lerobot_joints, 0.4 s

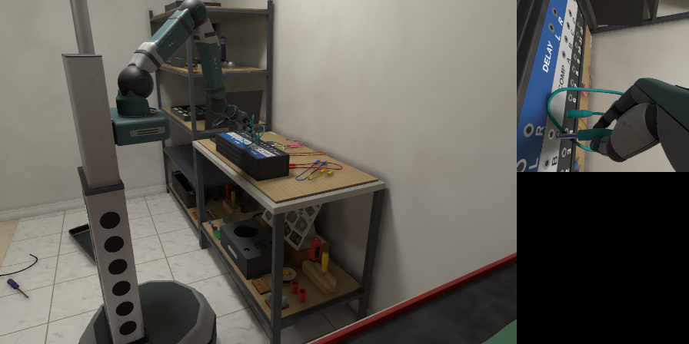R joints -14 41 130 -51 -46, 581 113 962, 58 -30 -76, 64 74 19, 0, tips 10 36 124, 16 55 125, 6 45 63. Torso joints 735. Base. Camera -190 -1230 1339, 48 80 -35, 86 -51 0
{"j1.pos": -13.7, "j2.pos": 40.7, "j3.pos": 129.6, "j4.pos": -50.9, "j5.pos": -45.6, "grip.pos": 0, "thumb_x.pos": 9.7, "thumb_y.pos": 35.7, "thumb_z.pos": 123.6, "index_x.pos": 16.4, "index_y.pos": 54.9, "index_z.pos": 125.0, "middle_x.pos": 6.4, "middle_y.pos": 44.7, "middle_z.pos": 62.8, "t1.pos": 735.0, "forward.pos": 0.0, "left.pos": 0.0, "turn_left.pos": 0.0}

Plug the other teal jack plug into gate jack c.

{"j1.pos": -13.4, "j2.pos": 43.8, "j3.pos": 130.7, "j4.pos": -60.2, "j5.pos": -42.2, "grip.pos": 0, "thumb_x.pos": 16.1, "thumb_y.pos": 57.8, "thumb_z.pos": 115.6, "index_x.pos": 20.6, "index_y.pos": 33.5, "index_z.pos": 115.2, "middle_x.pos": 6.4, "middle_y.pos": 44.6, "middle_z.pos": 63.0, "t1.pos": 735.1, "forward.pos": -0.1, "left.pos": 0.0, "turn_left.pos": 0.0}
